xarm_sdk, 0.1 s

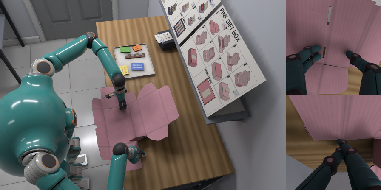R 485 -197 850, 48 1 -88, 0 100 1, 0, tips 0 23 142, 12 16 157, -12 21 157. L 430 167 840, 2 0 -100, -16 99 -1, 60, tips 0 39 145, 12 -38 147, -12 -38 146. Base. Camera 335 -531 2120, 16 49 -86, 98 -21 7
right.set_servo_cartesian([485.2, -197.2, 850.2, 179.0, 28.6, 179.6])
right.set_gripper_position(0)
right.move_thumb(0.0, 23.4, 142.3)
right.move_index(11.5, 16.2, 156.6)
right.move_middle(-11.5, 21.0, 157.0)
left.set_servo_cartesian([430.0, 167.4, 839.7, -179.6, 0.9, -170.5])
left.set_gripper_position(402)
left.move_thumb(0.0, 38.8, 145.1)
left.move_index(11.5, -38.0, 146.7)
left.move_middle(-11.5, -37.7, 146.3)
base.move(0.0, 0.0, 0.0)

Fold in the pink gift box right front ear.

right.set_servo_cartesian([478.1, -199.4, 845.2, 179.7, 27.7, 180.0])
right.move_thumb(0.0, 37.9, 132.6)
right.move_index(11.5, -13.9, 147.6)
right.move_middle(-11.5, 13.3, 155.8)
left.set_servo_cartesian([430.7, 167.3, 838.6, -180.1, 1.0, -171.5])
left.set_gripper_position(401)
left.move_thumb(0.0, 39.1, 145.2)
left.move_index(11.5, -38.0, 146.4)
left.move_middle(-11.5, -37.5, 146.3)
base.move(-0.1, 0.2, 0.0)
